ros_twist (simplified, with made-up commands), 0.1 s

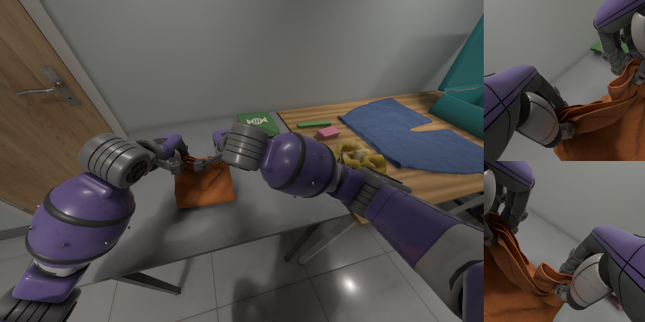R 520 -23 932, 23 8 -97, 97 9 24, 1, tips 16 40 123, 20 55 124, 5 58 124, -12 53 122. L 524 89 933, 22 -10 -97, -95 19 -24, 1, tips 16 -40 123, 21 -57 125, 4 -56 125, -13 -52 122. Base. Head -11 47. Camera 173 -16 1284, 67 -14 -73, -20 -98 0

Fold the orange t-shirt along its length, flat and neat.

right_twist: {linear: {x: 0.019, y: 0.007, z: -0.010}, angular: {x: 0.02, y: 0.08, z: 0.00}}
right_gripper: {position: 0.000}
right_thumb: {thumb_x: 0.000, thumb_y: 0.000, thumb_z: 0.000}
right_index: {index_x: 0.000, index_y: 0.000, index_z: 0.000}
right_middle: {middle_x: 0.000, middle_y: 0.000, middle_z: 0.000}
right_ring: {ring_x: 0.000, ring_y: 0.000, ring_z: 0.000}
left_twist: {linear: {x: 0.019, y: 0.006, z: -0.009}, angular: {x: 0.02, y: 0.08, z: 0.00}}
left_gripper: {position: 0.001}
left_thumb: {thumb_x: 0.000, thumb_y: 0.000, thumb_z: 0.000}
left_index: {index_x: 0.000, index_y: 0.000, index_z: 0.000}
left_middle: {middle_x: 0.000, middle_y: 0.000, middle_z: 0.000}
left_ring: {ring_x: 0.000, ring_y: 0.000, ring_z: 0.000}
cmd_vel: {linear: {x: 0.000, y: 0.000}, angular: {z: 0.00}}
head: {pan: 0.00, tilt: 0.00}
